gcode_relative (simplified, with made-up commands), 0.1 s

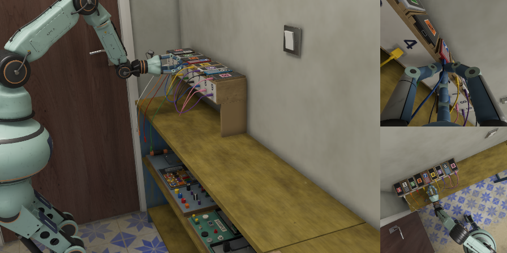R 680 153 1002, 99 -15 -6, -10 -87 48, 7, tips 0 -13 147, 9 5 145, -10 6 146. Base. Camera -34 -1595 1460, 37 85 -37, 91 -41 -5

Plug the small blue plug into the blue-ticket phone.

G91 G1 X-1.4 Y-0.2 Z0.8 A0.0 B0.0 C0.0 S26.8
